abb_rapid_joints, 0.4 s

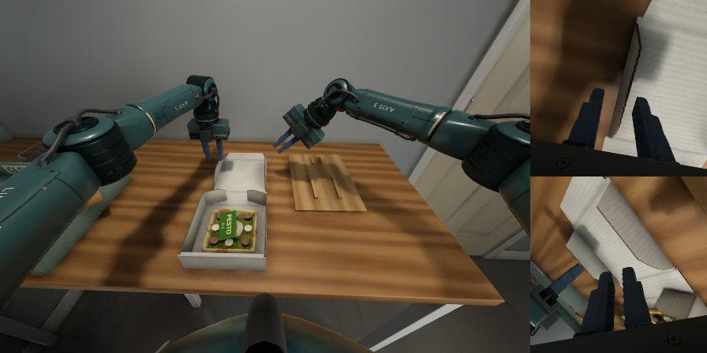R joints 92 26 -91 64 -60 60 60, 617 -44 1023, 15 64 -75, -45 -63 -63, 10. L joints 91 8 -89 28 -91 92 19, 646 164 970, -1 1 -100, -3 -100 0, 30. Torso joints 393. Base. Head 0 40. Camera 114 0 1330, 77 0 -64, 0 -100 0
T_ROB_R: MoveAbsJ [91.6,25.9,-90.5,63.9,-60.3,59.8,60.5], vmax, fine, tool0;
T_ROB_R: g_MoveTo 10.1;
T_ROB_L: MoveAbsJ [90.7,7.6,-88.8,28.4,-90.9,91.6,18.8], vmax, fine, tool0;
T_ROB_L: g_MoveTo 30.0;
Set_torso [392.5];
Set_base [0.0,0.0,0.0];
Set_head [-0.1,40.0];

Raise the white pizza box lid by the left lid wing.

T_ROB_R: MoveAbsJ [89.0,27.8,-87.7,63.2,-54.4,57.8,68.1], vmax, fine, tool0;
T_ROB_R: g_MoveTo 34.0;
T_ROB_L: MoveAbsJ [87.4,7.3,-89.4,28.0,-91.6,88.3,18.7], vmax, fine, tool0;
T_ROB_L: g_MoveTo 14.0;
